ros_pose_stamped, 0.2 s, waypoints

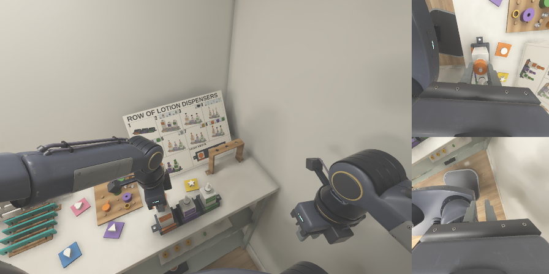R 169 -270 240, 0 0 -100, 0 -100 0, 20. L 353 74 153, 0 0 -100, 99 14 0, 31. Base. Camera 52 -15 697, 71 -12 -69, -17 -98 0
right_pose: {position: {x: 0.1693, y: -0.2699, z: 0.2401}, orientation: {x: 1.000, y: -0.002, z: -0.001, w: 0.000}}
right_gripper: {position: 0.0199}
left_pose: {position: {x: 0.3526, y: 0.0744, z: 0.1526}, orientation: {x: -0.656, y: -0.755, z: -0.002, w: 0.000}}
left_gripper: {position: 0.0310}
base: {forward: 0.0000, left: 0.0000, turn_left: 0.000}

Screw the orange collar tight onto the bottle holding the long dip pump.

right_pose: {position: {x: 0.1697, y: -0.2694, z: 0.2402}, orientation: {x: 1.000, y: -0.001, z: 0.000, w: -0.001}}
left_pose: {position: {x: 0.3532, y: 0.0750, z: 0.1506}, orientation: {x: -0.657, y: -0.754, z: 0.000, w: -0.002}}
left_gripper: {position: 0.0211}
base: {forward: 0.0005, left: -0.0004, turn_left: 0.000}
